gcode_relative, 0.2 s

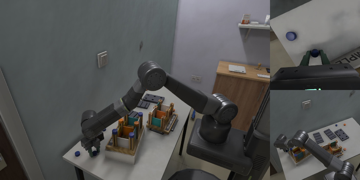R 609 367 14, 0 0 -100, -27 -96 0, 35. Base. Camera 121 838 747, 41 -78 -47, -89 -46 1

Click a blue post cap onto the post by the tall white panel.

G91 G1 X0.0 Y0.0 Z0.0 A0.0 B0.0 C0.0 S1.8
